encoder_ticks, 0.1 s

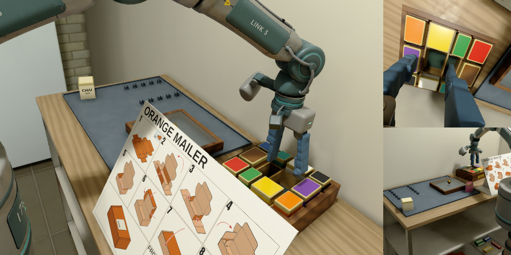R joints 8 62 60 1 59 -24, 739 -98 124, -2 2 -100, -27 96 2, 63. Torso joints 258. Base. Camera 282 -563 565, 38 77 -51, 91 -42 4
2141,2753,2730,2061,2718,1771,63,258,0,0,2048

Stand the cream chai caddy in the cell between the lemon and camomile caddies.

2096,2697,2846,2063,2658,1792,69,258,0,0,2048
